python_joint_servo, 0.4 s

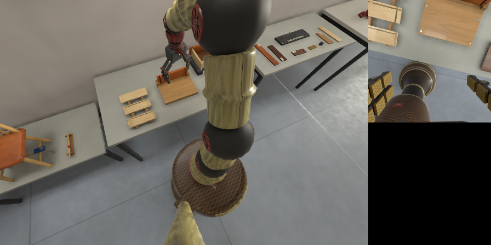R joints 23 4 18 102 0 56 -23, 497 -204 388, 0 1 -100, 0 -100 -1, 132. Torso joints 319. Base. Camera 27 142 990, 33 -28 -90, -64 -77 0
arm.servo_j([0.407, 0.065, 0.314, 1.783, 0.001, 0.979, -0.408])
arm.gripper.move(0.132)
torso.move(0.319)
base.move(0.000, 0.000, 0.000)

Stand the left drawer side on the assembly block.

arm.servo_j([0.409, 0.066, 0.314, 1.782, 0.001, 0.978, -0.409])
base.move(-0.023, 0.054, 0.000)
